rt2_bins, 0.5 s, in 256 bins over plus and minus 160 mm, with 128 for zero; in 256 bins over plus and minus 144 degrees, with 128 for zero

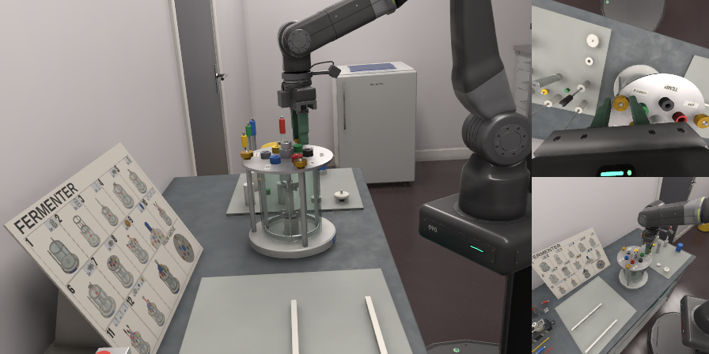R 422 -244 221, 0 0 -100, 20 98 0, 33. Base. Camera 985 719 512, -41 -85 -32, -89 46 -8

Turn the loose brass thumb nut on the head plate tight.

0 127 127 128 128 128 149 178 128 128 128
